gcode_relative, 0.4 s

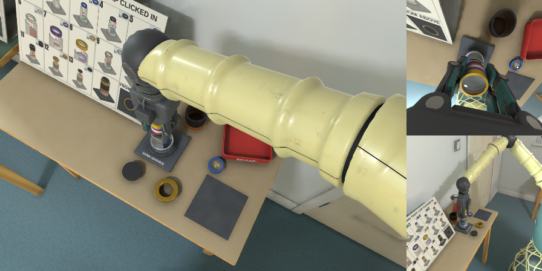R 696 64 861, 0 -1 -100, -22 -98 1, 39. Camera 429 -64 1460, 41 4 -91, 26 -96 8

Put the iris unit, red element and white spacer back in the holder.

G91 G1 X0.2 Y-0.5 Z-8.2 A0.0 B0.0 C0.0 S29.0
